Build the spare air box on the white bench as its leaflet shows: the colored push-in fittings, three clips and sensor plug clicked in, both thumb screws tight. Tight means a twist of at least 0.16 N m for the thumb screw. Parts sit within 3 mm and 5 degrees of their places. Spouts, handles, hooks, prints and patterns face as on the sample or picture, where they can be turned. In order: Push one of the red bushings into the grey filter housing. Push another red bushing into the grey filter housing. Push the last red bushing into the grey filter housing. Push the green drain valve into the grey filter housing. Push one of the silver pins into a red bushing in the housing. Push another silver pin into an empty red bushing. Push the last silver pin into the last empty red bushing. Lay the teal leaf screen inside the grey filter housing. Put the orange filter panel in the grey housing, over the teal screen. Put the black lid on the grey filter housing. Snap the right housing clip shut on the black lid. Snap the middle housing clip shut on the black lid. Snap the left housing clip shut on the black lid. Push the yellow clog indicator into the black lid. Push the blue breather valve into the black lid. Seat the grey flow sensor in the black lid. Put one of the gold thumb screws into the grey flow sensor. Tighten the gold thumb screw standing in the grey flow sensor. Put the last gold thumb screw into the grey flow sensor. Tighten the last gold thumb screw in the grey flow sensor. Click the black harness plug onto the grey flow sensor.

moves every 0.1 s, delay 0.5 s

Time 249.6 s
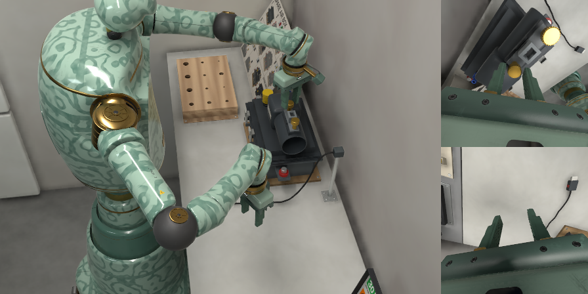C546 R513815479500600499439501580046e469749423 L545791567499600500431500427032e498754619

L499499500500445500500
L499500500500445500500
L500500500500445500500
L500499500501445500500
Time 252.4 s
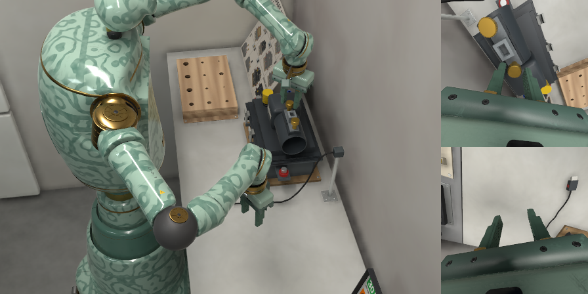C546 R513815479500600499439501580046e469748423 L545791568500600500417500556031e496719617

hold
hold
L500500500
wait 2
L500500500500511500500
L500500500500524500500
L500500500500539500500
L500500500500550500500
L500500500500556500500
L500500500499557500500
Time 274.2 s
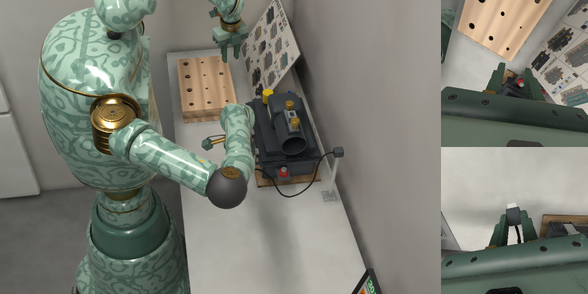C546 R508812515509599494468509594022e496743448 L501804640500600500589500546034e445743685

R530475535506504483500
R531479540506503483500
R531483544506503483500
R532485547506503482500
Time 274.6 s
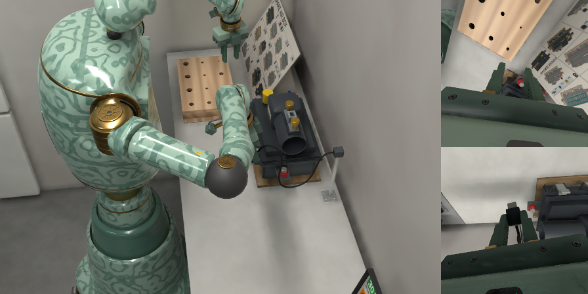C546 R519795521534594501475508597022e497736451 L501804640500600500589500546034e445743685

R531486548506503482500
R528488544506503484500
R519497530504501489500
R509506514502500494500
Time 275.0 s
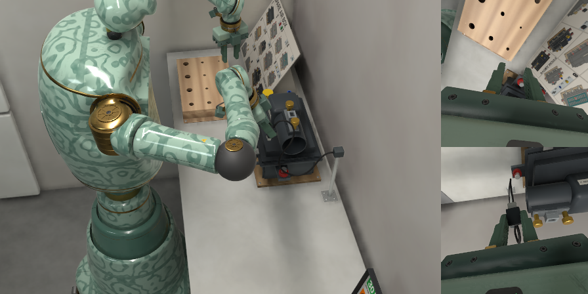C546 R532785536556583505482506598022e503734464 L501804640500600500589500546034e445743685

R502507503
hold
hold
hold
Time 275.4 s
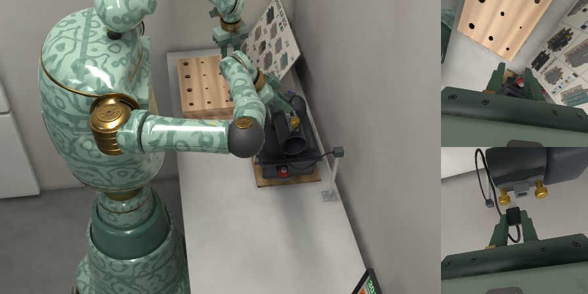C546 R545780556575566508488502599022e507736480 L501804641500600500589500546034e445743685

R500504500
R499508500500500499500
R499511500
R499512500
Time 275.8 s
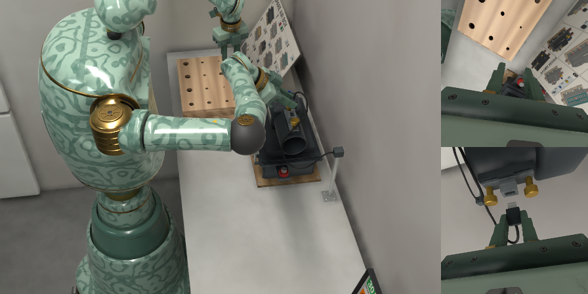C546 R546782557576564509488501599022e508738481 L501804640500600500589500546034e445743685

R499512499
R500508499
R500505499
hold
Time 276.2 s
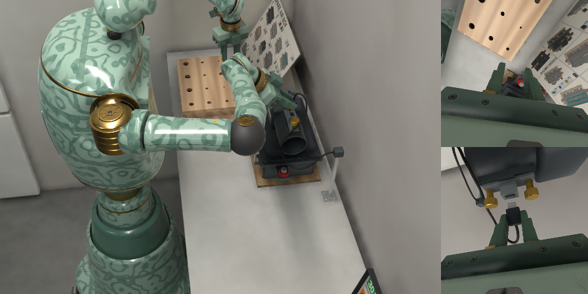C546 R546784557576564509488501599022e508740481 L501804640500600500589500546034e445743685

hold
R500502500
R500503500
R500506500
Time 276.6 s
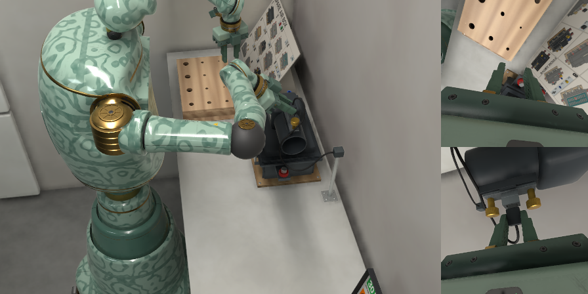C546 R546788557577564509488501599022e508742481 L501804640500600500589500546034e445743685

R500511500
R500514500
R499514499
R500515500500500502500
hold
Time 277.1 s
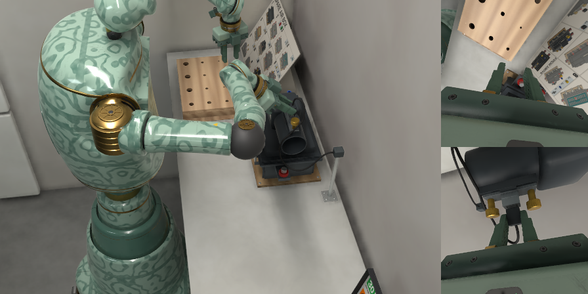C546 R546789557577563509488501599022e508743481 L501804640500600500589500546034e445743685

R500511500
R500507500499500504500
R500503500
R500499500
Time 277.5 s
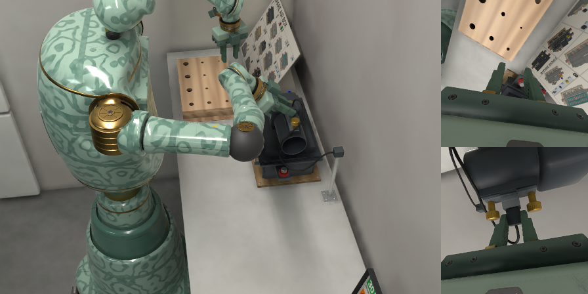C546 R546789557579561509488500599022e508744481 L500804640500600500589500546034e445743685

R499498500
hold
R499498500
hold
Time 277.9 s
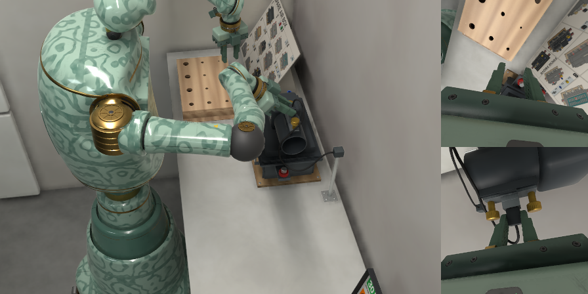C546 R546789557577563509488501599022e508744481 L501804640500600500589500546034e445743685

R499498500500500500510
R499498500500500500507
hold
hold
R499499499
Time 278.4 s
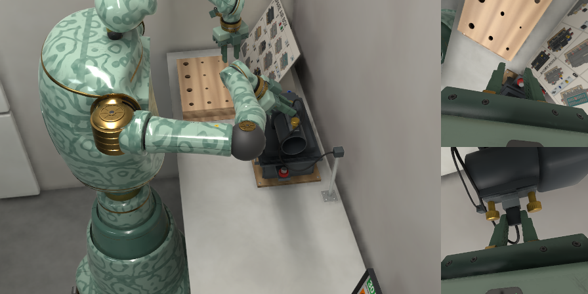C546 R546789557576564509488501599022e508743481 L501804640500600500589500546034e445743685

R496497499
R492493498
R486488497
R482485495500500500530
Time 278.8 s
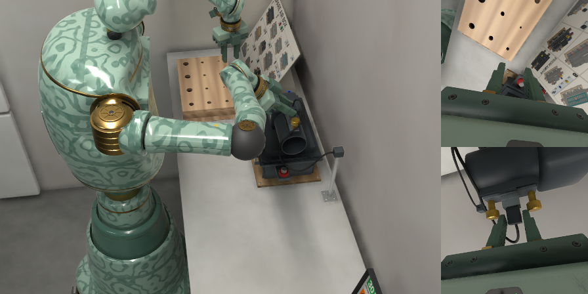C546 R546789557576564509488501599029e508743481 L501804640500600500589500546034e445743685

R480482489
R480482482
R482482477
R484484478
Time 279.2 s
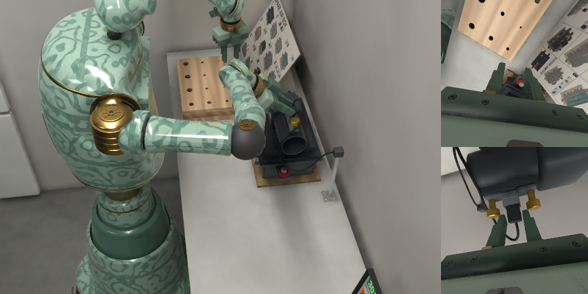C546 R544787557576564509488501599029e508741481 L501804640500600500589500546034e445743685

R488488483
R493493489
R497497495
hold
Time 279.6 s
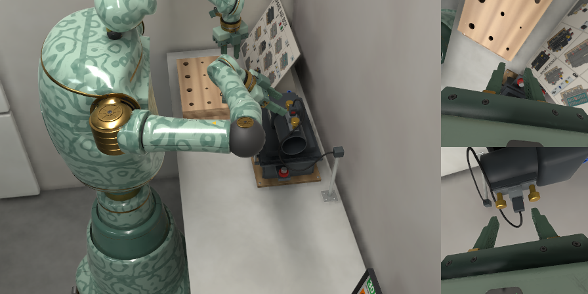C546 R535779551576564509488501599059e507735475 L501804640500600500589500546034e445743685

hold
hold
hold
hold
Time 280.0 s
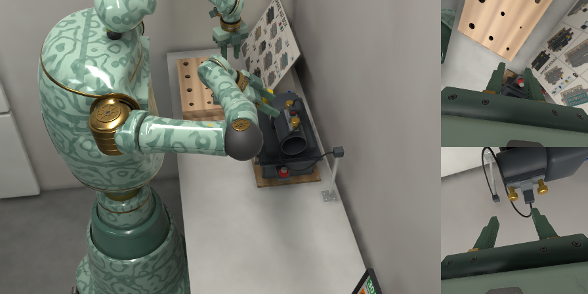C546 R531775545576564509488501599059e505732471 L501804640500600500589500546034e445743685

hold
hold
hold
hold
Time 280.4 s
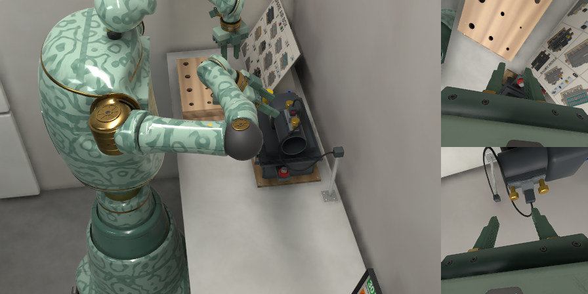C546 R531775545576564509488501599059e505732471 L501804640500600500589500546034e445743685

hold
hold
hold
hold
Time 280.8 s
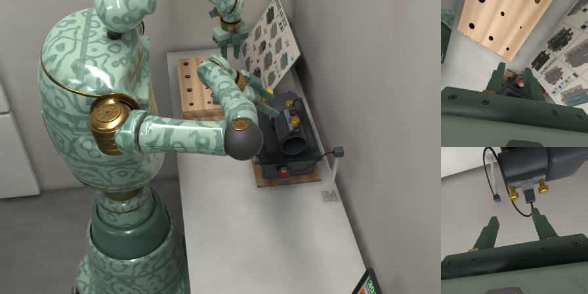C546 R531775545576564508488501599059e505732471 L501804640500600500589500546034e445743685

done
